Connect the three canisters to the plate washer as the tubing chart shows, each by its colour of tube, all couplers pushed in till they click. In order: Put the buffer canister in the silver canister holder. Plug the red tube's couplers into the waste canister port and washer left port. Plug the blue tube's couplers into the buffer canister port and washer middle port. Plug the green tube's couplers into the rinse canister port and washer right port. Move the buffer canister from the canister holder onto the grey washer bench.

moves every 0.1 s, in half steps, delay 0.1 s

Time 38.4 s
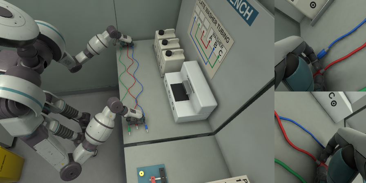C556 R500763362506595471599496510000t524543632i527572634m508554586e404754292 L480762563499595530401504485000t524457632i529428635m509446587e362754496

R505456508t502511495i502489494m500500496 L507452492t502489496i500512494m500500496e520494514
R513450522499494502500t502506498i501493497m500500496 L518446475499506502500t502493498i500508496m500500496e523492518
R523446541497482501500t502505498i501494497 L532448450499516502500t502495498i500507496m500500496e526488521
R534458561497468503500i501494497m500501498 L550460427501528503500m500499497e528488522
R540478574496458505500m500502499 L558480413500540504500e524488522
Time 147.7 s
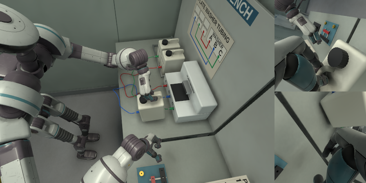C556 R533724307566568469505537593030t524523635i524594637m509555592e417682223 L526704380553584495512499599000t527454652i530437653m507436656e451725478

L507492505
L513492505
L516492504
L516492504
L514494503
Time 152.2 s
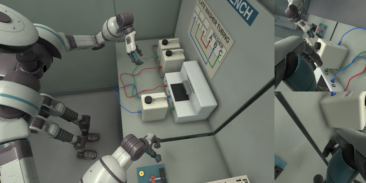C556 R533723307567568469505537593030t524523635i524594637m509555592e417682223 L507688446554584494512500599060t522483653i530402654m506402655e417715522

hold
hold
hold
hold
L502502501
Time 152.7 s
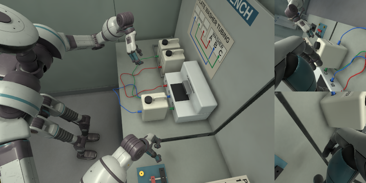C556 R533724307566568469505537593030t524523635i524594637m509555592e417682223 L507689446553584494511500599060t522482653i530402654m506402655e418715522

hold
L502502501
hold
hold
hold
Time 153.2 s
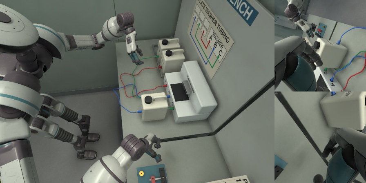C556 R533724307566568469505537593030t524523635i524594637m509555592e417682223 L507689446553584494511500599060t522482653i530402654m506402655e417715522

hold
hold
hold
hold
hold
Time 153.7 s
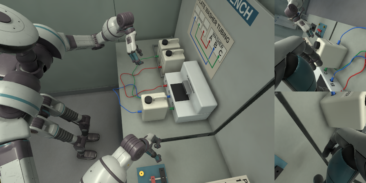C556 R533723307566568469505537593030t524523635i524594637m509555592e417682223 L507689446553584494511500599060t522482653i530402654m506402655e417715522

done
